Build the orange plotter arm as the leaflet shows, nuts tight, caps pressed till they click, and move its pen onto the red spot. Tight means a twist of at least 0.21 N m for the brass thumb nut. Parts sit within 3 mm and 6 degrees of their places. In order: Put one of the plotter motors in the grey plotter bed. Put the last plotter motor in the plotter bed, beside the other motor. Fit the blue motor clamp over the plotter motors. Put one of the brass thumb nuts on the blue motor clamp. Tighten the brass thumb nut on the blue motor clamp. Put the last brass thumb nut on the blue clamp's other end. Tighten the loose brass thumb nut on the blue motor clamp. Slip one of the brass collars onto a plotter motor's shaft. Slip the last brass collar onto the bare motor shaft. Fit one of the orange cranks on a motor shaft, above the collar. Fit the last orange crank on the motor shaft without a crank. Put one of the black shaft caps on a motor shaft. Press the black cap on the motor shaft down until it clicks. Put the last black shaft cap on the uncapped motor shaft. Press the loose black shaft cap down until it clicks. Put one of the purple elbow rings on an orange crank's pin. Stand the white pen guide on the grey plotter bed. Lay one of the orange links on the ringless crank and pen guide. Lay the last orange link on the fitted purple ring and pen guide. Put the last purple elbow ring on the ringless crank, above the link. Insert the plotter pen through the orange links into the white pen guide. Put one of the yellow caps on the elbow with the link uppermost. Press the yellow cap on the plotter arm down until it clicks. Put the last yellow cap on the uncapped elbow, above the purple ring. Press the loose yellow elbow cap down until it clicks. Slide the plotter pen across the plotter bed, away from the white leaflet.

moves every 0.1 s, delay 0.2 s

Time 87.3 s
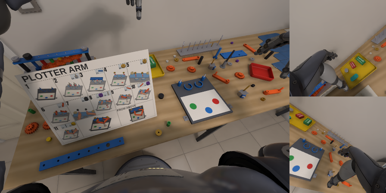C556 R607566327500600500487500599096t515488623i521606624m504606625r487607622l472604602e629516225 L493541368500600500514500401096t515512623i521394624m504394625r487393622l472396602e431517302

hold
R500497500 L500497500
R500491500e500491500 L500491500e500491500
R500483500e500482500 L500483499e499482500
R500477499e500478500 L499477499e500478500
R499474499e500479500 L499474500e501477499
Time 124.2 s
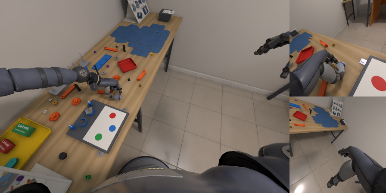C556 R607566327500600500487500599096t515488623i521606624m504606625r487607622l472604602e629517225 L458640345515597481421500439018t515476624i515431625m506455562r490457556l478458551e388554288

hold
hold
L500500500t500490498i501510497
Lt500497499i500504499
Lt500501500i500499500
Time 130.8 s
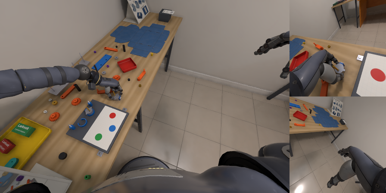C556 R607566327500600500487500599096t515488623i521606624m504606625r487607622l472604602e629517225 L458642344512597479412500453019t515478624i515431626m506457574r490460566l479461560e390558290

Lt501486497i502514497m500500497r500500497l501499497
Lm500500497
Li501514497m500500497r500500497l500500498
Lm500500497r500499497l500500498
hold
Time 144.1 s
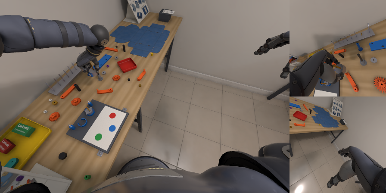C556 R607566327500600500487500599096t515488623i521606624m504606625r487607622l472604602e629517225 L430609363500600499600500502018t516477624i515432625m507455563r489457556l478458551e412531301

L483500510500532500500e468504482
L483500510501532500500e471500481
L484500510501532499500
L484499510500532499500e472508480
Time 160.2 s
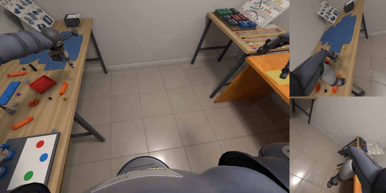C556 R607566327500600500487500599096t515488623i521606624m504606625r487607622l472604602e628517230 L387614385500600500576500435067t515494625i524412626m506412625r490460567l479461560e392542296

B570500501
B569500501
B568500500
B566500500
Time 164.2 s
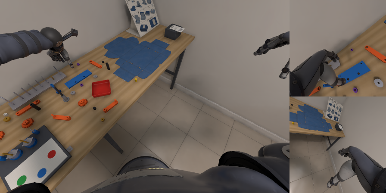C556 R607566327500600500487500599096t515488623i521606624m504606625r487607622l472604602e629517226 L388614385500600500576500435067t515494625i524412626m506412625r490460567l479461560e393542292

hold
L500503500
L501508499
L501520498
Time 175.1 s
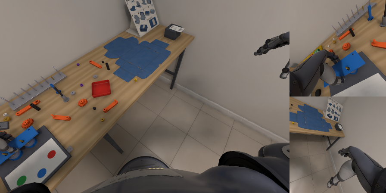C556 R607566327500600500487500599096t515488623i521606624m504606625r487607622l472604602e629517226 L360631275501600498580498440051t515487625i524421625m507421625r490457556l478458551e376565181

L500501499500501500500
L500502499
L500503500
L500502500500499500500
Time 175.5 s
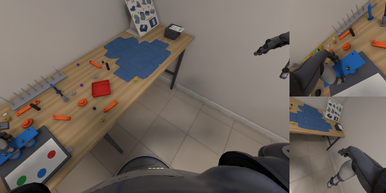C556 R607566327500600500487500599096t515488623i521606624m504606625r487607622l472604602e629517225 L360631275501600498580498440051t516488625i524421625m507421625r490457556l478458551e376565181

hold
hold
L500502500
L500505500t500488499
L500507500e500503501
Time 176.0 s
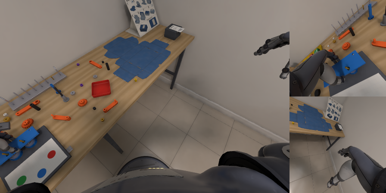C556 R607566327500600500487500599096t515488623i521606624m504606625r487607622l472604602e629517225 L360632275501600497580498440051t516487625i524421625m507421625r490457556l478458551e376565182

L500508500e500504501
L500506500e500502501
L500503500
hold
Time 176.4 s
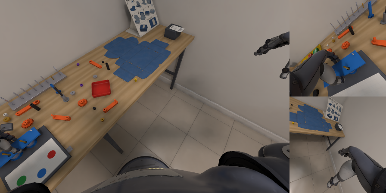C556 R607566327500600500487500599096t515488623i521606624m504606625r487607622l472604602e629517225 L360634275501600497580498440051t516488625i524421625m507421625r490457556l478458551e376566182

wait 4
L501501500
hold
hold
Lt500491499i500503500m500505499
Lt500497500i500501500m500502500
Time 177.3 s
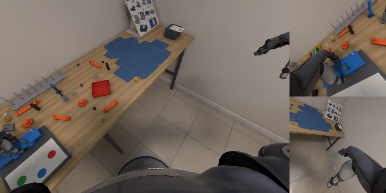C556 R607567327500600500487500599096t515488623i521606624m504606625r487607622l472604602e629517226 L360636275501600498580498440052t515488625i524421625m507421625r490457556l478458551e375566183

L500501499t500501500i500499500m500499500
Lt500502500i500498500m500498500
L500501500t500503500i500497500m500497500
Lt500504500i500496500m500496500
Lt500505500i500494500m500494500r500502504l501502504
Lt500503500r500501504l500501503
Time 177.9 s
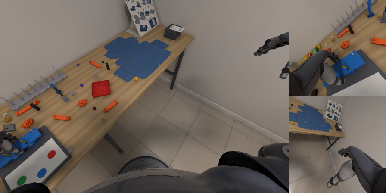C556 R607567327500600500487500599096t515488623i521606624m504606625r487607622l472604602e629517226 L360636275501600497580498440057t515490625i524418625m507418626r490457556l478458551e376566183

Lr500502507l501502506
Lr500500504l500501503
Lr500500503l500500503
L500497500r500500502l500500502
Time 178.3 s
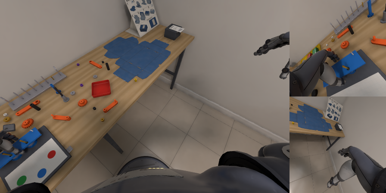C556 R607567327500600500487500599096t515488623i521606624m504606625r487607622l472604602e629517226 L360636275501600497580498440066t515494625i524413625m507413625r490459562l478460556e375566183

L500493500r500500502l501501502
L500487499r500500502l501501502
L500479500501500501500r500500502e504500494
L500474500r500501501e505502493
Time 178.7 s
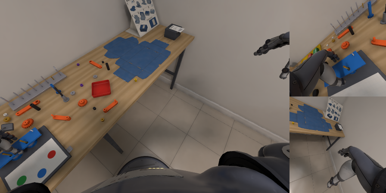C556 R607567327500600500487500599096t515488623i521606624m504606625r487607622l472604602e629517225 L360634275501600497580498440066t515494625i524413625m507413625r490459564l479461559e376565182

L500474500501500501500r500501501
L500480500
L500487500501500500500
L500494500
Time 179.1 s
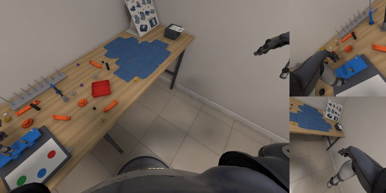C556 R607566327500600500487500599096t515488623i521606624m504606625r487607622l472604602e629517226 L360623275500600499580500440066t515494625i524413625m507413625r490460566l479461559e377565180

hold
hold
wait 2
L496499503500498500500t500492500i500509500m500508500
L489498508500495500500t500489500i500512500m500512500
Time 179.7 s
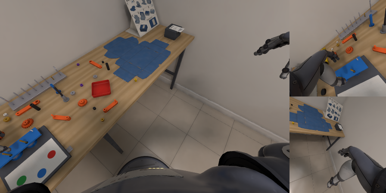C556 R607566327500600500487500599096t515488623i521606624m504606625r487607622l472604602e629517225 L360621275500600500580500440066t515494625i524413625m507413625r490460566l479461559e378565179

L479501517500490500500t500489500i500506500e484499524
L469506525500485500500t500497500i500505500
L461510531500481500500t500497500i500502500e472481550
L458512534500479500500m500502500r500500499e472470559
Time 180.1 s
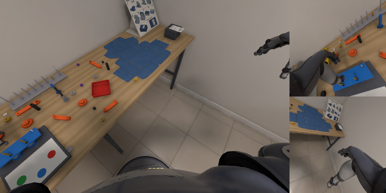C556 R607566327500600500487500599096t515488623i521606624m504606625r487607622l472604602e629517226 L353621280500600500586500450045t515484625i524422625m507424626r490460566l479461559e374564185

L458512534500479501500t500493499i499504500m500504499r500500498l500499498e478473562
L458512534500479501500t500499500i500501500m500499500r500499500l500499500
L458513534500478500500m500498500r500500501l500500501
L459513533500479500500i500498500
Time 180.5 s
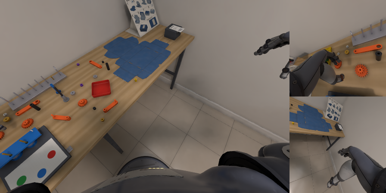C556 R607566327500600500487500599096t515488623i521606624m504606625r487607622l472604602e629517225 L335626295500600500598500479038t515480624i523426625m507427625r490460565l479461558e363554209

L466512528500483501500
L474511521500487501500
L485509511500492501500
L494506504500496501500
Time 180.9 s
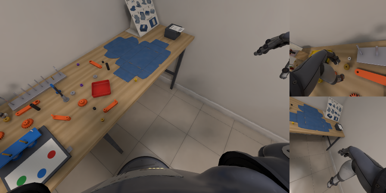C556 R607566327500600500487500599096t515488623i521606624m504606625r487607622l472604602e629517225 L318632308501600500600499508042t515481625i523425625m507424625r490460566l479461560e361549236

hold
hold
L500500500
hold
hold
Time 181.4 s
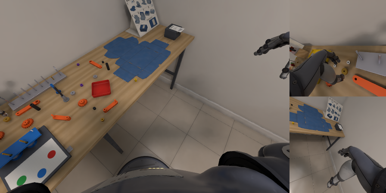C556 R607566327500600500487500599096t515488623i521606624m504606625r487607622l472604602e629517225 L315634311500600500599500514042t515481625i523425625m507424625r490460566l479461560e363550245

hold
L501504499
L501509499
L502515499
L502520499e502511503
L501520500
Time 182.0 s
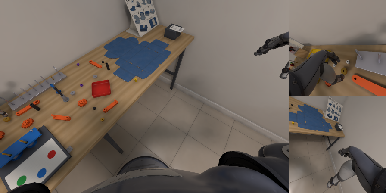C556 R607566327500600500487500599096t515488623i521606624m504606625r487607622l472604602e629517226 L316635310500600500599500514042t515481625i523425625m507424625r490460566l479461560e363551245

L500518499
L500511501
L500505500
hold
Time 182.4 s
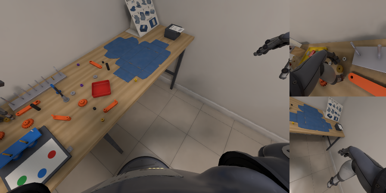C556 R607567327500600500487500599096t515488623i521606624m504606625r487607622l472604602e629517225 L316645310500600500599500514042t515481625i523425625m507424625r490460566l479461560e364555248

hold
Lt500501500
hold
Lt500495500i500504500m500504500
L500502500i500505500m500505500
L500501500
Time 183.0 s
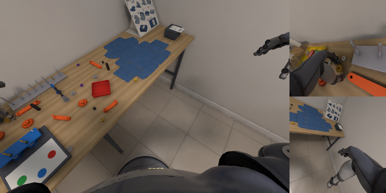C556 R607567327500600500487500599096t515488623i521606624m504606625r487607622l472604602e628517226 L316645310500600500599500514042t515481624i523425625m507424625r490460566l479461560e363555248

Lt500494500i500505500m500505500
L499501500i500505500m500505500
Lt500494500i500505500m500505500
Lt500494500i500505500m500505500
